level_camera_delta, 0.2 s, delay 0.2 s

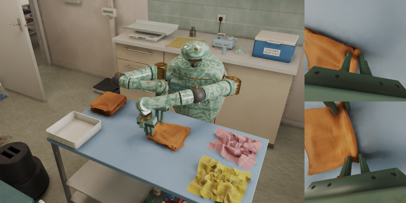R 28 964 1340, -4 96 -27, -88 9 47, 22. L -32 964 1214, 12 99 5, -88 9 46, 24. Base. Camera 1001, -1 52 85, 100 2 0

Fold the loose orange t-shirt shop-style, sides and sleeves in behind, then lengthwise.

R511470495 L510471495500500500500 B500500500
